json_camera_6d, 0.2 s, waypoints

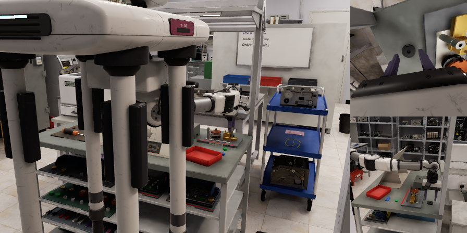R 308 72 1629, 0 97 25, -42 23 -88, 51. Base. Camera 514, 1 -97 -25
{"arm": {"position": [0.308, 0.072, 1.629], "rotation": [0.907, 0.104, -0.408, -0.421, 0.225, -0.879], "gripper": 0.051}, "base": [0.000, 0.000, 0.000]}

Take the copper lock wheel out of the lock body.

{"arm": {"position": [0.298, 0.036, 1.609], "rotation": [0.905, 0.109, -0.412, -0.426, 0.224, -0.877], "gripper": 0.065}, "base": [0.000, 0.000, 0.000]}
